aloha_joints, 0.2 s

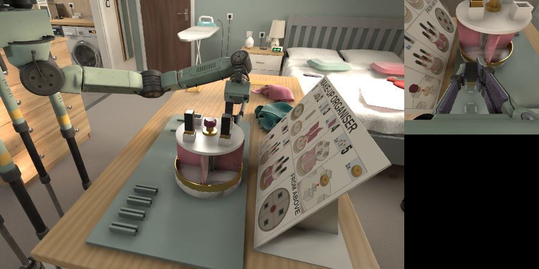R joints -47 72 54 60 68 100 73, 830 59 111, 0 -83 -56, -100 0 0, 18. Torso joints 620. Base. Camera 860 -587 458, -17 84 -52, 98 21 1
[-0.828, 1.258, 0.941, 1.053, 1.188, 1.749, 1.278, 0.15, 0.620, 0.000, 0.000, 0.000]

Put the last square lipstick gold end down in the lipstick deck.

[-0.828, 1.311, 0.910, 1.095, 1.146, 1.764, 1.190, 0.00, 0.620, 0.000, 0.000, 0.000]
